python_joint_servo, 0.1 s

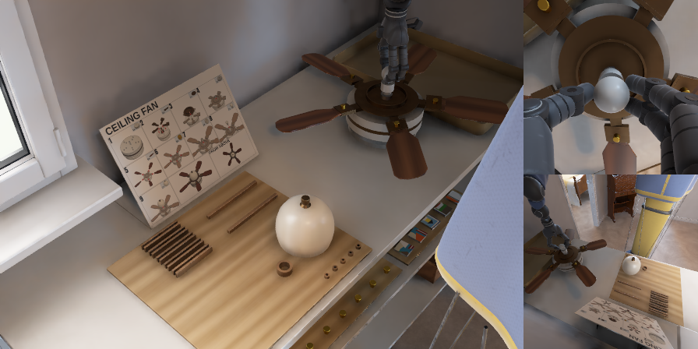R joints 98 40 -125 80 -62 11 -28, 866 -400 1008, -1 -1 -100, -93 36 1, 35, tips 0 -31 177, 15 27 178, -15 27 178. Torso joints 916. Base. Camera -250 747 1996, 64 -39 -66, -55 -84 -3
arm.servo_j([1.707, 0.691, -2.176, 1.395, -1.090, 0.184, -0.490])
arm.gripper.move(0.035)
arm.move_thumb(0.000, -0.031, 0.177)
arm.move_index(0.015, 0.027, 0.178)
arm.move_middle(-0.015, 0.027, 0.178)
torso.move(0.916)
base.move(0.000, 0.000, 0.000)

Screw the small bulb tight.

arm.servo_j([1.672, 0.708, -2.106, 1.385, -1.135, 0.159, -0.189])
arm.gripper.move(0.021)
arm.move_thumb(0.000, -0.019, 0.173)
arm.move_index(0.015, 0.019, 0.176)
arm.move_middle(-0.015, 0.019, 0.176)
